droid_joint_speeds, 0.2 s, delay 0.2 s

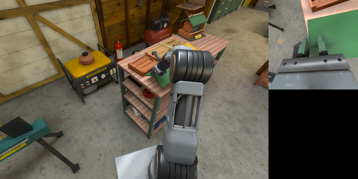R joints 24 32 93 34 40 -72, 593 -162 977, 44 20 -88, 41 -91 0, 27. Torso joints 498. Base. Head -16 48. Camera 16 144 1524, 64 -18 -74, -27 -96 0

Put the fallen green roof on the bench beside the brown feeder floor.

[-0.01, 0.08, -0.01, 0.05, -0.06, -0.06, 1.00, 0.000, 0.000, 0.000, 0.00, 0.00, 0.00]
